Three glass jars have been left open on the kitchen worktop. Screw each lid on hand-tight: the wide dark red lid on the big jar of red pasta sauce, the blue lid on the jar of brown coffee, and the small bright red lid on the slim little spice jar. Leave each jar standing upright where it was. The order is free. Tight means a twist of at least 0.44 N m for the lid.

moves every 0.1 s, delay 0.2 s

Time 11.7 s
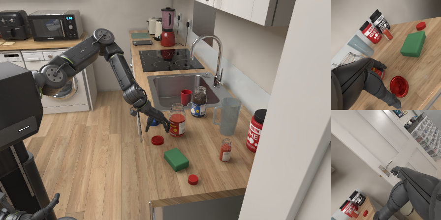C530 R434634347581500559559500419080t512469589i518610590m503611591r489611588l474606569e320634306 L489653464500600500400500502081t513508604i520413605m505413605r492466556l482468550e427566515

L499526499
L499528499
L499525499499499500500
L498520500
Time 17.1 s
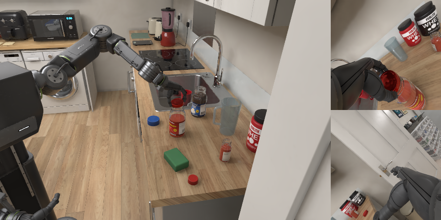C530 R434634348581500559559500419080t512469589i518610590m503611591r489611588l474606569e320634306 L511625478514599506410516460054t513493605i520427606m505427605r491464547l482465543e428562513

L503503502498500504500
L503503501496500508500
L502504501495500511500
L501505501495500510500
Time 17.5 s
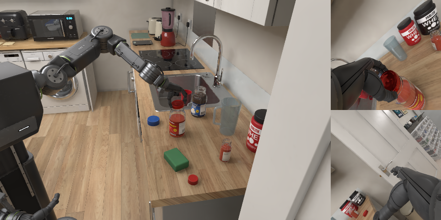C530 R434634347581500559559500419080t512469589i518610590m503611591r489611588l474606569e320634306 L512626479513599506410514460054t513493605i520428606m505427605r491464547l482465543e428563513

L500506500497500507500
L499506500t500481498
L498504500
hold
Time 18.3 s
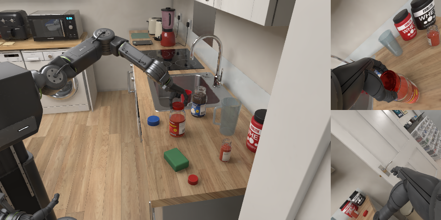C530 R434634347581500559559500419080t512469589i518610590m503611591r489611588l474606569e320634306 L513628479501600500408501461053t513493604i520428605m505427605r491464547l482465543e430565512

L498503500500536501500t502462490i498519498
L498503500500541501500m500520496
L498503500499543500500e491501505
L498503501499543500500
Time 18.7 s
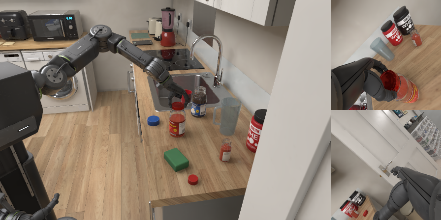C530 R433634347581500559559500419080t512469589i518610590m503611591r489611588l474606569e320634306 L512628479499600500400499498052t513492604i520428605m505427605r491464547l482465543e426561513

L498503501500543500500
L499503501500543500500
L499503501500544500500
L499503500499544500500
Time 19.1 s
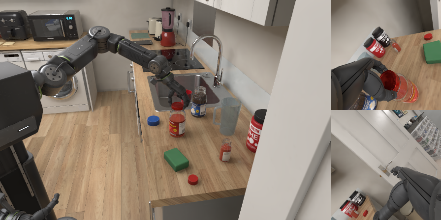C530 R433634347581500559559500419080t512469589i518610590m503611591r489611588l474606569e320634306 L512629479500600500411499546052t513492605i520428605m505427605r491464547l482465543e425566515

L499503499499543500500
L499502499499538500500
L499502499500532500500
L498502499500521500500
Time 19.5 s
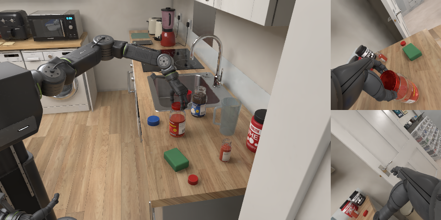C530 R434634348581500559559500419080t512469589i518610590m503611591r489611588l474606569e320634306 L512629479500600500444500583052t513492605i519428605m505427605r491464547l482465543e430575515

hold
L498502499
hold
hold
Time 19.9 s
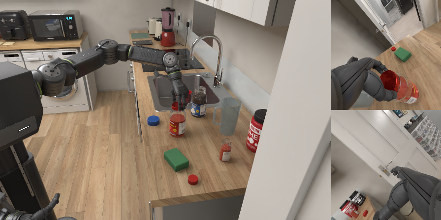C530 R434634347581500559559500419080t512469589i518610590m503611591r489611588l474606569e320634306 L512629479500600499459501591052t513492605i519428605m505427605r491464547l482465543e433577513

hold
Le500506501
Le499511502
hold
Re501500500 Le500512501
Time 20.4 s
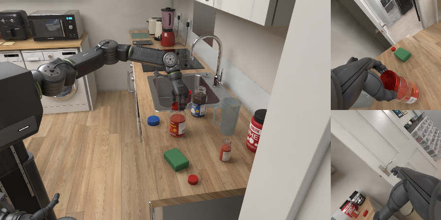C530 R434634347581500559559500419080t512469589i518610590m503611591r489611588l474606569e320634306 L512629479500600499459500591052t513492605i519428605m505427605r491464547l482465543e433578513

hold
Re501500500 Le500513501
Rt500505505i500494505m500494505r500494505l502495506 L499499499
Rt500510509i500488509m500489509r500488509l502491510 L499493497
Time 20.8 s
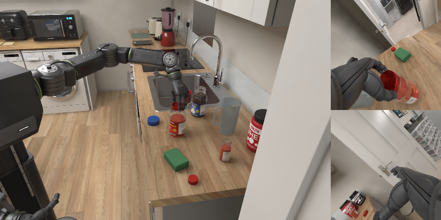C530 R434634347581500559559500419080t512469589i518610590m503611591r489611588l474606569e320634306 L512629479500600499459501591052t512492604i519428605m505427605r491464547l482465543e432581514

Rt500511508i500487509m500488509r500488509l502490510 L497487492500497500500
Rt500508505i500491506m500489507l501495504 L493480483500493500500
R500499505500501500500t500505502i500495503m500494503r500495503l500495504 L488476475500488499500
R505498515500502500500t500503502i500497502m500496502r500496502 L485476468500484499500
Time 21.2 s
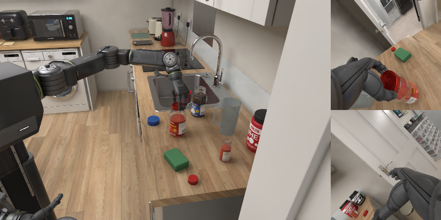C530 R434634348581500559559500419080t512477597i518600598m503601599r489601596l476598578e320634306 L512628478499600500459500591052t512492605i520428605m505427605r491464547l482465543e432583514

R513497529500504500500t500503502i500499500m500499500 L483477463500482499500
R521496542500505500500t500507502i500492503m500495502 L484479461499482500500e494500504
R525496550500506500500t500497498i500499500m500500501 L484481460499482500500e498501501
R527495553500506500500t500501500i500501500 L484482461499481500500
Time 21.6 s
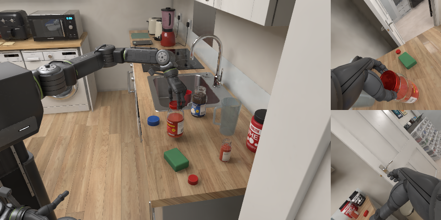C530 R437633353583500556556500417080t512483600i518594601m503595602r489595599l476593582e327639310 L508620467500600500442500581052t512492605i520428605m505427606r491464547l482465543e428582516

R527495554500507500500t500514503i500496501m500497500 L482483460499481500500
R526495554500507500500t501500500i500502500m500501499 L481483460499481500500
R527495553500507500500t500502501i500499500m500499500 L481485459499482500500
R530495551500506500500t500493498i500504499m500503499 L482487459500481500500
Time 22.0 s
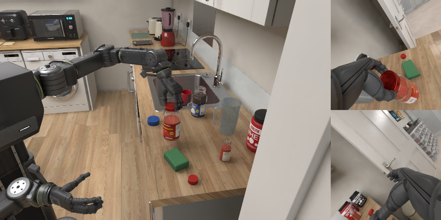C530 R446632369586500551551500414080t512487601i518592602m503593603r489595599l476593582e340647320 L503616455500600500427500569052t512492605i520428605m505427606r491464547l482465543e428582516

R532496545500506500500m500501500 L483489458500481500500
R531497535500505500500 L483491458500481500500
R524498522500504500500 L484493463499484499500
R513498510 L487494472499488499500
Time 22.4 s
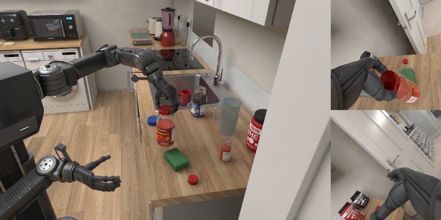C530 R459631388590500543543500410080t512485601i518594601m503594603r489595599l476593582e359652343 L497612440500600500413500548052t512492605i520428605m505427606r491464547l482465543e436582511

L490496481500492500500
L492497486500494500500
L493497488500495500500
L493498487499495500500
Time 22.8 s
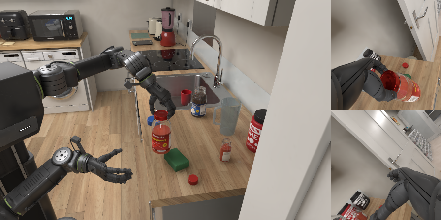C530 R464631392592500540540500408080t512485600i518595601m503594603r489595599l476593582e362652347 L493611431500600500407500536052t512492605i520428605m505427606r491464547l482465543e442582507

L493498487500495500500e510499490
Re500499500 L493498485500495500500e510487490
L492497484500494500500e509478488
L492496484500492500500e509472488
